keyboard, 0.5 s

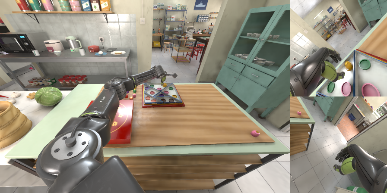R 503 248 -217, -1 100 0, 87 1 50, 15, tips 15 32 125, 21 62 125, 4 62 125, -12 62 122, -27 64 109. L 148 404 737, 9 95 31, -31 33 -89, 41, tips 15 -18 124, 24 -74 126, 7 -74 126, -10 -41 65, -21 -39 59. Base. Head 46 37. Camera 477, 0 60 80, 100 0 0

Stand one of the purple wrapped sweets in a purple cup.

R> a1 x1 L> a112 r5 s1 k7 q7 j1 x2 index 0 0 -1 ring 0 1 1
